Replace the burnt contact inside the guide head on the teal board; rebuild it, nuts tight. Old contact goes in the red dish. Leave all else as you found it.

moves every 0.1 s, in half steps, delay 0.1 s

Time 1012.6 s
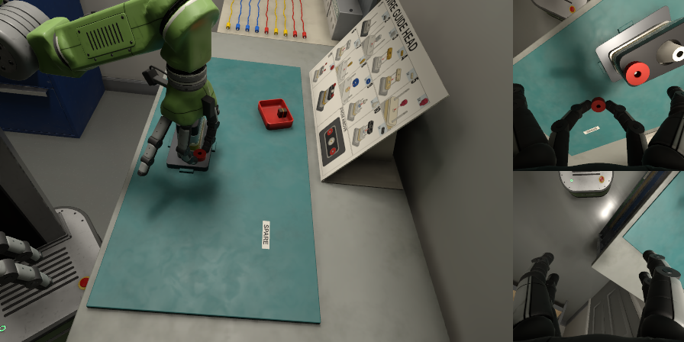C551 R434597279500600500580500559126t518426647i518574647m482574647r482426647e363550305 L484615361500600499548501587126t519598631i518396628m482483649r482518650e413579378

L499442542502380502500
L497442545500380502500
L496444549500380500500
L496446551502380500500
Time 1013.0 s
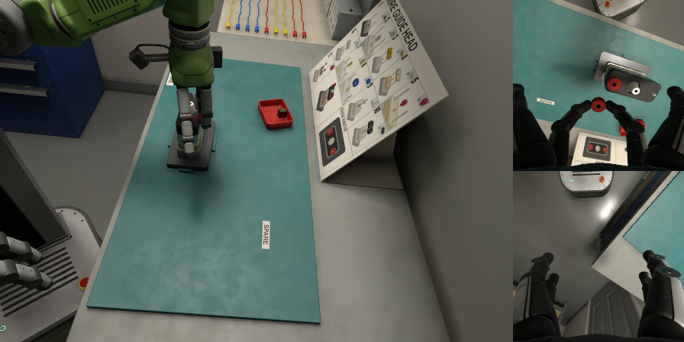C551 R434597279500600500580500560126t518426647i518574647m482574647r482426647e363550305 L484603369500600499467501594126t519598631i518396628m482483649r482518650e413568380

L498450553502380502500
L499456557500380502500
L499472561500380500500
L499490561502380500500
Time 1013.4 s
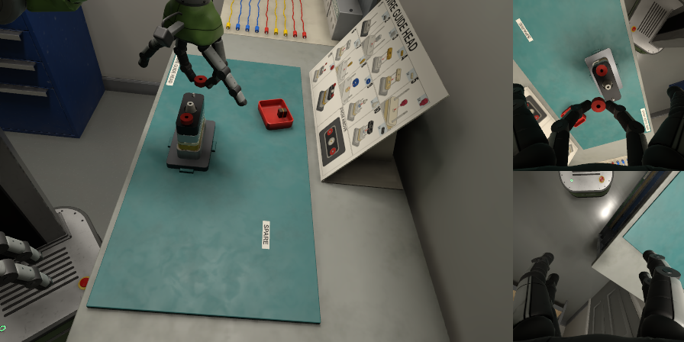C551 R434597279500600500580500560126t518426647i518574647m482574647r482426647e363550305 L484593381499600499406500534126t519598631i518396628m482483649r482518650e412558383

L498518549502382500500
L496542537502386500500
L496554521500404500500e495540505
L497550508500430500500
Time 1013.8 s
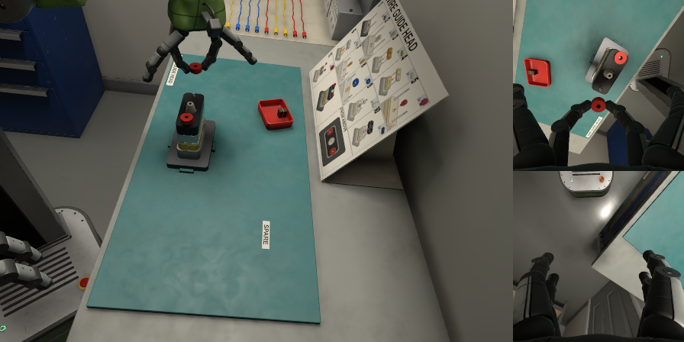C551 R434597279500600500580500560126t518426647i518574647m482574647r482426647e363550305 L484596391499600500413499451126t519598631i518396628m482483649r482518650e413561386

L496530502502462500500
hold
L496500500
hold
